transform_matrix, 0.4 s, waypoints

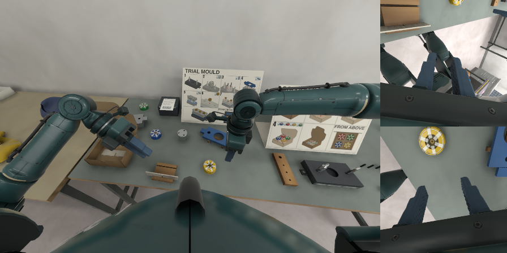R 368 -143 137, -1 -1 -100, 96 -27 0, 52. L 329 141 188, -20 -68 -71, -22 -67 71, 24. Base. Head 0 46. Camera 110 0 533, 70 0 -72, 0 -100 0
right matrix: 0.265 0.964 -0.007 0.368 0.964 -0.265 -0.011 -0.143 -0.012 -0.004 -1.000 0.137; gripper: 0.052
left matrix: 0.955 -0.217 -0.203 0.329 -0.297 -0.675 -0.676 0.141 0.010 0.705 -0.709 0.188; gripper: 0.024
base: 0.000 0.000 0.000
head: -0.001 0.801

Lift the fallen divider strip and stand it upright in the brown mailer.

left matrix: 0.957 -0.211 -0.197 0.328 -0.289 -0.674 -0.680 0.142 0.010 0.708 -0.706 0.188; gripper: 0.023
base: 0.003 0.068 0.054
